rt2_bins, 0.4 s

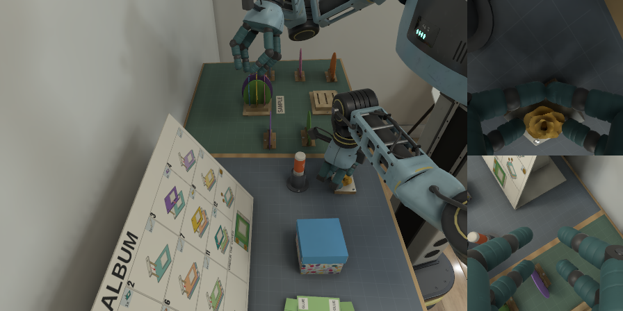R 463 -137 261, 44 38 -81, 65 -76 0, 21, tips 19 -19 131, 19 19 131, -19 19 131, -19 -19 131. L 298 33 6, 0 0 -100, -82 -58 0, 0, tips 19 7 109, 19 -7 109, -19 -25 109, -19 22 109. Base. Camera 612 460 600, -10 -70 -71, -97 22 -8

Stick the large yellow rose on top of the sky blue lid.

0 128 128 128 128 128 128 205 128 128 128 128 128 128 128 128 128 128 128 128 128 128 129 128 128 128 255 128 127 128 128 128 129 128 128 128 128 128 128 128 128 128
